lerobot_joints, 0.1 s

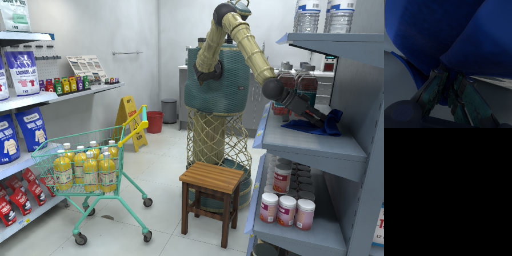R joints 131 19 -1 83 -104 42 58, 981 -284 920, 61 62 -49, -72 70 -1, 12. Torso joints 490. Base. Camera 1576 -1280 1195, -80 52 -29, 54 84 2
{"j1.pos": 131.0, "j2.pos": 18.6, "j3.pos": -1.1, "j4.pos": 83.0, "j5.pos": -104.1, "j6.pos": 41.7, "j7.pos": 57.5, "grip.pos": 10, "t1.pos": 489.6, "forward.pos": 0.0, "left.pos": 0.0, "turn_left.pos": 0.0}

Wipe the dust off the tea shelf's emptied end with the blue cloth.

{"j1.pos": 133.5, "j2.pos": 19.7, "j3.pos": -2.6, "j4.pos": 87.3, "j5.pos": -106.0, "j6.pos": 44.4, "j7.pos": 55.1, "grip.pos": 6, "t1.pos": 489.5, "forward.pos": 0.0, "left.pos": 0.0, "turn_left.pos": 0.0}
